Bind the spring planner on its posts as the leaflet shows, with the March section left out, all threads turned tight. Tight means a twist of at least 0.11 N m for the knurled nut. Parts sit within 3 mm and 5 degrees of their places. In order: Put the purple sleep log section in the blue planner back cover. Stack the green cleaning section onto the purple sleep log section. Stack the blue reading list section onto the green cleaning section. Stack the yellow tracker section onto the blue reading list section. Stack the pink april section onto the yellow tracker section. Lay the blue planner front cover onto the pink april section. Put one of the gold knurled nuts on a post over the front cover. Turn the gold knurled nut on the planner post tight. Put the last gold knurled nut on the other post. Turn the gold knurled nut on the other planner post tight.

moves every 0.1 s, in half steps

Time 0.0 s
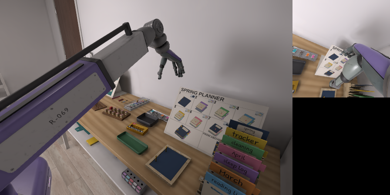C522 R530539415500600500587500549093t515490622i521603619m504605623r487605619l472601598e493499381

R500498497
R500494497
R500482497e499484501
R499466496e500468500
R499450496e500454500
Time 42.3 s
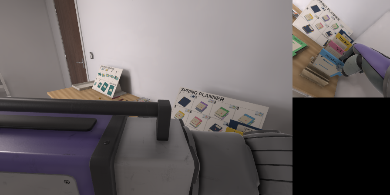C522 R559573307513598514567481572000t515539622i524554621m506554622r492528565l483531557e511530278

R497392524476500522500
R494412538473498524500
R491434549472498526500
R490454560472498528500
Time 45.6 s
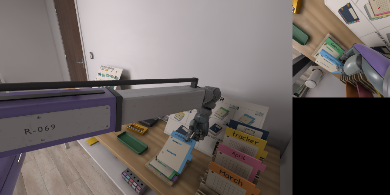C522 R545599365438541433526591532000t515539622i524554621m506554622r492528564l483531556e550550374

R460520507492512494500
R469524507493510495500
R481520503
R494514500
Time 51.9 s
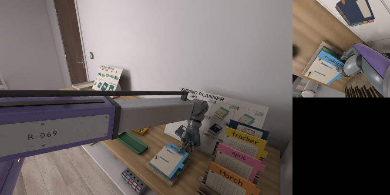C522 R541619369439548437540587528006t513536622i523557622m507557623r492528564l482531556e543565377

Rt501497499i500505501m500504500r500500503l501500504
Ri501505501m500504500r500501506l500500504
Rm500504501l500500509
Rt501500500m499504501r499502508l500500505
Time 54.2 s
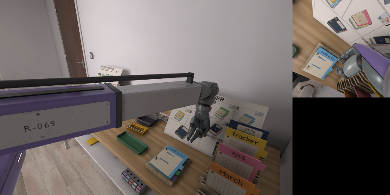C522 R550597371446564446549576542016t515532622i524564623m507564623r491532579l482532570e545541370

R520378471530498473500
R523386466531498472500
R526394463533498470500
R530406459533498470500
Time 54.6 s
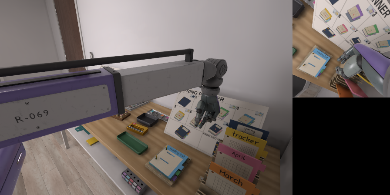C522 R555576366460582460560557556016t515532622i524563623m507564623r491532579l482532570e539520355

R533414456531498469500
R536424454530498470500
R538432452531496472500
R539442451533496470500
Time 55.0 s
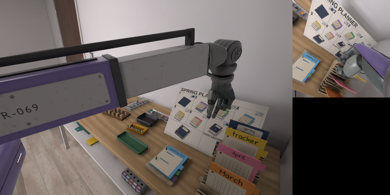C522 R563562358478595477568531566016t515532622i524563623m507564623r491532579l482532570e534509339

R541452450533498470500
R541460450531498469500
R539468451533498470500
R538474449533498470500
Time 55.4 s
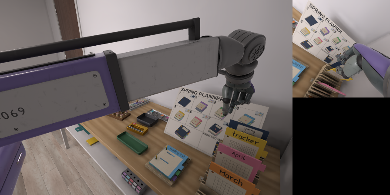C522 R571554350498600497570503571016t515532622i524563623m507564623r491532579l482532570e532507322

R538484449533498470500
R539490451531498469500
R543508450525498474500
R551528446519498483500
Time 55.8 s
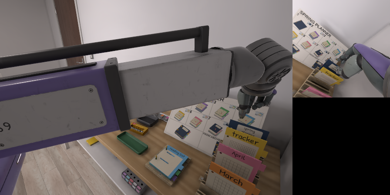C522 R579552342516597517567476570016t515532622i524563623m507564623r491532579l482532570e531513306

R546542453
R530546467504500496500
R512536486
R502520496
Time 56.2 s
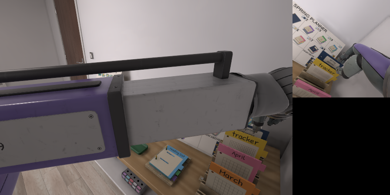C522 R586560335520596522566470570016t515532622i524563623m507564623r491532579l482532570e536522299

hold
hold
hold
R499498499
R499506499
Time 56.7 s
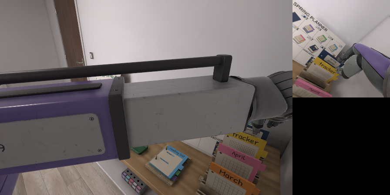C522 R586561335520596521566470569016t515532622i524563623m507564623r491532579l482532570e536522299

R500522500
R499536501
R499548501
R497546500
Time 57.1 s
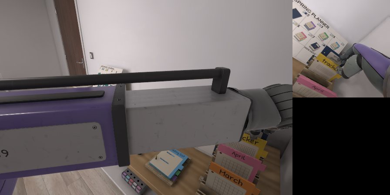C522 R586568336520596522566470569016t515532622i524563623m507564623r491532579l482532570e536527300

R499540499
R499522499
hold
hold
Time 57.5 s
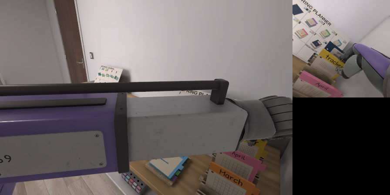C522 R586572336520596521566471569016t515532622i524563623m507564623r491532579l482532570e536532300

R497498500
Rt500503500i500495499m500497500
Rt500504500i500494499m500495500
Rt500504500
Rt500504500m500495500
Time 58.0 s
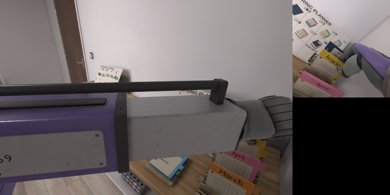C522 R586572336520596521566471569009t515535622i524559622m507560623r491532579l482532570e536532300

Rt500503500i500496499m500495500
Rt500504500i500495499m500495500
Rt500499500m500495500
Rt501504499i499499500m499499500
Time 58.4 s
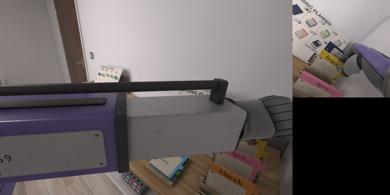C522 R586572336520596521566471569003t515537622i524555621m507555623r491532579l482532570e536532300

Rt501511496i499497499m499497498r500499496l501500498
Rt502517493i498495498m499495496l501499496
Rt502517493i498493498m499493496r500499496l502499496
Ri498492497m500492496r500499496l502499496
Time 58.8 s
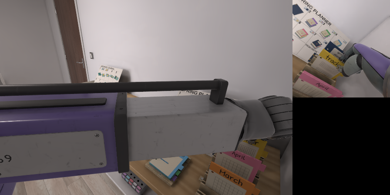C522 R586573336520596521566471569001t515539621i523556621m506555623r491531576l483531567e536532300

Rr500499496l501499496
Rr500499496l501499496
R500498500500500500500r500499496l501499496
R500494500r500499496l501500496
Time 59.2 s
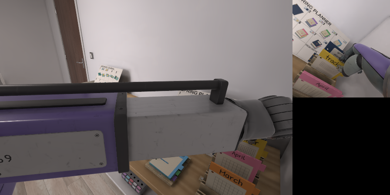C522 R586573336520596521566471570001t515539621i523555621m507555622r491530572l484530562e536532300

R500478500499500501500
R499456499496500504500r500499496
R500428500493500507500r500499496l500500498
R501402501490500509500
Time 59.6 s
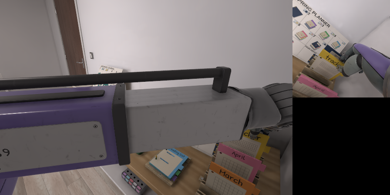C522 R586566336518597519566474570001t515539621i523555621m507555622r492529568l484530558e537525301

R501386501485500513500i499493498r500500496l500501499
R500380503482500516500
R490390509479498522500
R481408517476498524500r500500497
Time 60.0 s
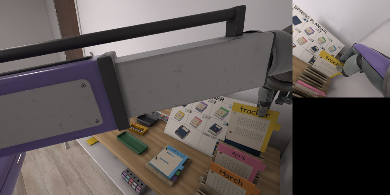C522 R586545336508599508568489572000t515539622i524554621m507554622r492529565l483531556e542503305

R471436524472498528500
R466462528469500528500
R459486535469498528500
R456502538467498530500
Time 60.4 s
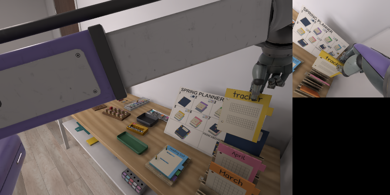C522 R580536341490599489567515572000t515539622i524554621m507554622r492528565l483531556e545489318

R450518540469498531500
R448530541469498531500
R443544544469498531500
R441554545469498531500
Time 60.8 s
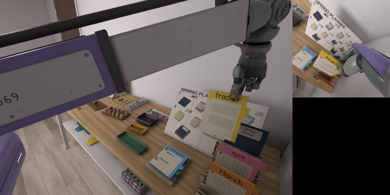C522 R569541348471591469561542567000t515539622i524554621m507554622r492528564l483531556e547490334

R443566544470498530500
R444576543470498530500
R446588541469498528500
R447596540467500530500
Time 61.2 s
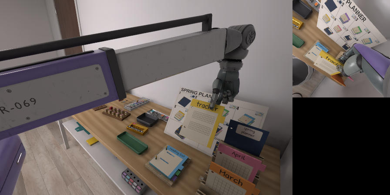C522 R558555356455576452550565557000t515539622i524554621m507554622r492528564l483531556e547503351

R452604536469500531500
R456608532470498530500
R465614527472498528500
R469618523473498524500t502517493i499496499
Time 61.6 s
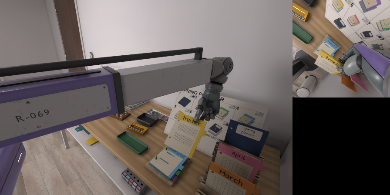C522 R549575362443554439535584542000t515538622i524554621m507554622r492528564l483531556e549525366

R478614515479500519500
R483604510485500513500
R491580505
R496558501497500503500
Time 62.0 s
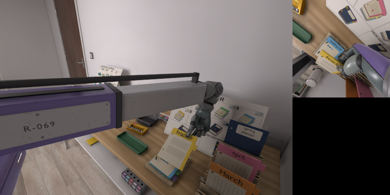C522 R546595365438541433525591532000t515539622i524554621m507554622r492528564l483531556e551546374

R499530499
hold
R499500499
hold
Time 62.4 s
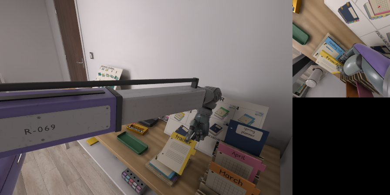C522 R546599365438540433525591532000t515539622i524554621m507554622r492528564l483531556e551550374

hold
R484502503500506497500
R468506510497510494500
R463514512496512493500
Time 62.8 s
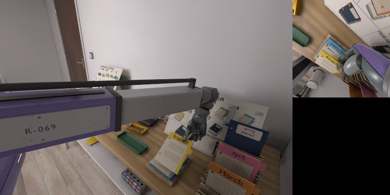C522 R542600366436541435529591530000t515539622i524554621m507554622r492528564l483531556e549551374

R470518508497510494500
R483518505
R493514501
R500512500
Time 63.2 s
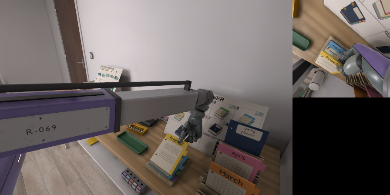C522 R539603368435542437531591528000t515539622i524554621m507554622r492528564l483531556e545553375

R503514500
R507524505
R509532510
R509532510
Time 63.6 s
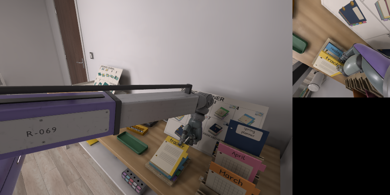C522 R541609369435542437531591528000t515539622i524554621m507554622r492528564l483531556e546557376

R505524506
R504522502
R503520503
R501514501
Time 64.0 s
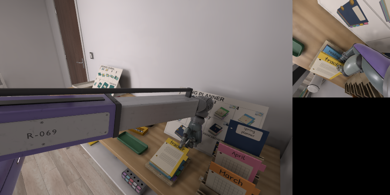C522 R541613370435542437531591528000t514539622i524554621m507555623r492528564l483531556e547562377

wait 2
R500498497
hold
R500502497501502499500
R500510497
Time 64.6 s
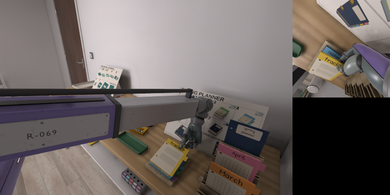C522 R542614370434542437531591528001t514539622i524554621m507555623r492528564l483531556e548563377

R500514497499502496500m498491496
R500514497498500491500
R499510499496500487500
R499508499497500484500
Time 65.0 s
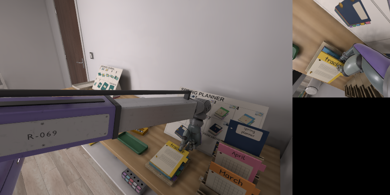C522 R542617370436544437536589526001t514539622i524555621m506555623r492528564l483531556e546565378

R499506499t502508497i499497499m500495498r500500499
R499502499499500493500t500501500i500499500m501500500r500500501l500501500
R499498499t500499500i500501500m500501500r499500500l500500499
Rr500500499l500499500
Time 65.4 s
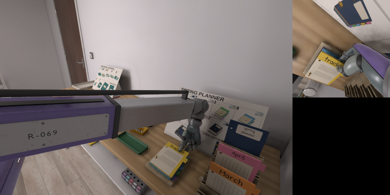C522 R542618370438546436540588525004t514537622i524556622m507557624r492528565l483532556e544565378

R497494497t500499499m499501499r500500499l500499500
Ri500501500m500501499l500500501
Rt500496500i500504501m500504500
hold
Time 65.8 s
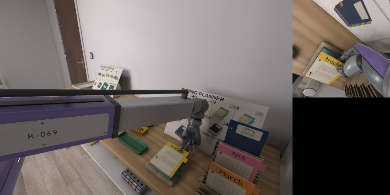C522 R542618370438546436540588525009t514535621i524559622m506560623r492528565l483531556e543564378

Rt500498500
hold
R501498499i500501500m500501500r500500501l501500502
R506498500503500497500t501499500i500502500r500500503l500500508
R513498502507500496500m500502500r500502509l500500505
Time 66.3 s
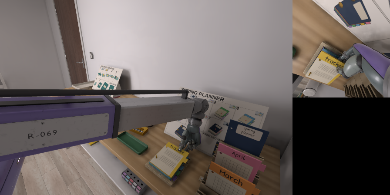C522 R542618370439547437541588525011t514534621i524560622m506561623r492528566l483531558e544564378

R520498504511500498500t501498501i500504501m500502500l499501507
R527496506514500501500i500505501r500501505l500500503
R531488507513500499500r499501505l500501508
R532474506512500495500i500502500r499501504
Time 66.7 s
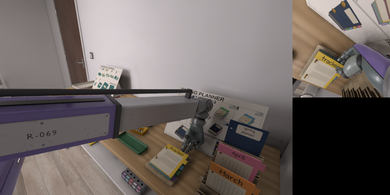C522 R547617372439552440541585532016t515532622i524564623m506563623r492530575l483531565e548562376

R524448503i500499500
R511426498504500496500
R503404492506498495500l500500502
R503386486510498491500i500499500
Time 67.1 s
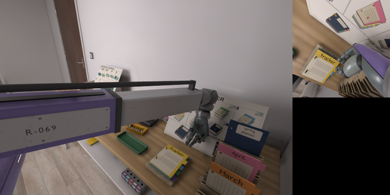C522 R550605372441557442544582536016t515532622i524564623m506563623r491531578l482532569e549551375

R507378478516498485500
R511378468521498481500
R516382458525498477500l500501501
R521386449528498474500
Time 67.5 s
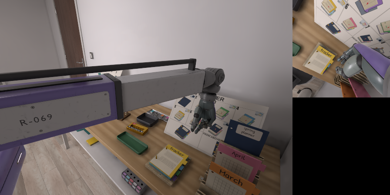C522 R553583367450570450553571546016t515532622i524563623m506563623r491531579l482532570e544528364

R523396442530498473500
R527408435528498472500
R529422431530498470500
R530434426531496472500
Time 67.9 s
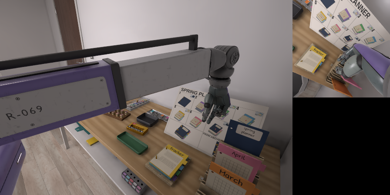C522 R558566357465587464563550559016t515532622i524563623m506563623r491531579l482532570e538512345

R531448424531496472500
R533458424531498472500
R533472424530498470500
R532482425530498470500
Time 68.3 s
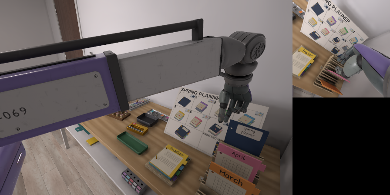C522 R565558344483597483569525568016t515532622i524563623m506563623r491531579l482532570e534507323

R529494428530496470500
R527504432531498472500
R526514439533498470500
R521522446531498472500
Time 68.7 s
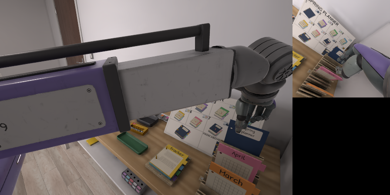C522 R572558332502600502570497572016t515532622i524563623m506563623r491531579l482532570e530512304

R516530453528496472500
R515538460525498474500
R508542471521498481500
R505540482513500488500
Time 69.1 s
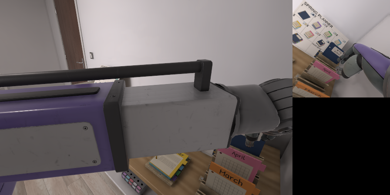C522 R575565325518597519566474570016t515532622i524563623m506563623r491531579l482532570e526525291

R500528492
R500514497
hold
hold
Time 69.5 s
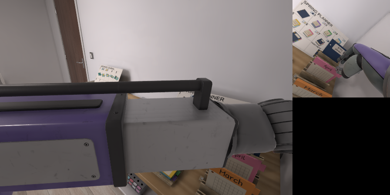C522 R576569324520596521566471569016t515532622i524563623m506563623r491531579l482532570e525529290

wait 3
R497498500
hold
R499498501
hold
hold
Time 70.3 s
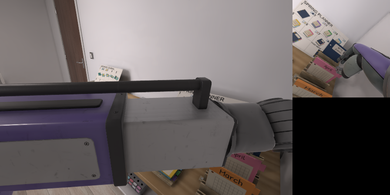C522 R576569324520596521566471570016t515532622i524563623m506563623r491531579l482532570e525529290

hold
R499514499
R499528501
R499544501
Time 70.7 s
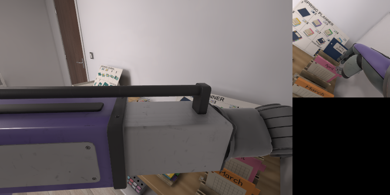C522 R576572324520596521566471570016t515532622i524563623m506563623r491531579l482532570e525531290

R499548501
R499542499
R499532499
R499516499
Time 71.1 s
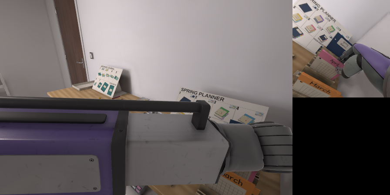C522 R576580324520596521566471569016t515532622i524563623m506563623r491531579l482532570e525538290

hold
hold
Rt500503500i500497500m500498500
Rt500506500i500494499m500494500
hold
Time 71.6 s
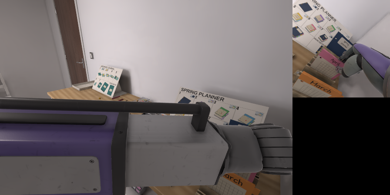C522 R576580324520596521566471570009t515536622i524559622m506559623r491531579l482532570e525539290

Rt500505500i500495499m500494500
Rt500505500i500495499m500494500
Rt500500499i500499500m500494500
Rt501506497i499498499m500498498l501500500
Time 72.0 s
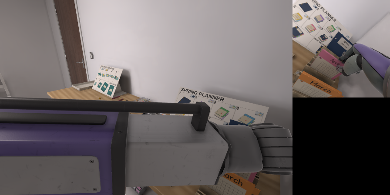C522 R576580324520596521566471570003t515537623i524556622m506554624r491531579l482532570e525539290

Rt502513494i499496499m499496497r501499496l501499497
Rt502519492i498493498m499494495l501499496
Rt502517493r500499496l502499496
Ri498492498m500492496r500499496l502500496
Rr500499496l501500496
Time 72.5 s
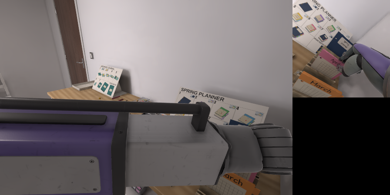C522 R576580324520596521566471570001t515539621i523555621m506555622r492530574l484531564e525539290

Ri499493498r500499496l501499496
Rr500499496l500499496
R500486500r500499496l500500496
R500466500499500501500
R500438500494500505500r500499496l500500498
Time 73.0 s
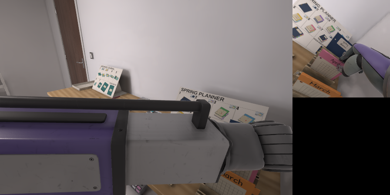C522 R576578324519596521566471570001t515539622i523555621m507555622r492529569l483531559e525537290

R501410501491500508500r500500496l500500498
R495400510488498511500
R486402521485498513500
R468428542487500512500m499493497r500500497
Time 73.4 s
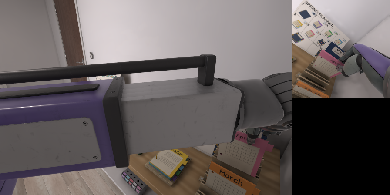C522 R575561326513598514567481572000t515539622i523554621m507554622r492528566l483531557e528519294

R447464570491500508500
R437496582490500509500
R444510575482500516500
R457512560473500524500
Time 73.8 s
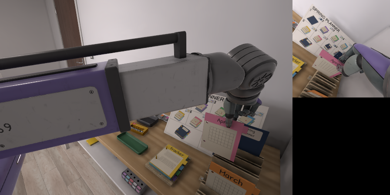C522 R565558339505600505568493573000t515539622i523554621m506554622r492528564l483531556e521513308

R469514550470498530500
R472516544469498531500
R475520541469498531500
R475522541469498531500
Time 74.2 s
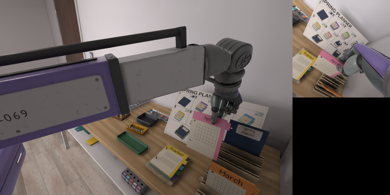C522 R558562348486598485566520572000t515539622i523554621m506554622r492528564l483531556e526510324

R475526541469498531500
R475530541467500532500
R476536538467500530500
R477540537467498530500
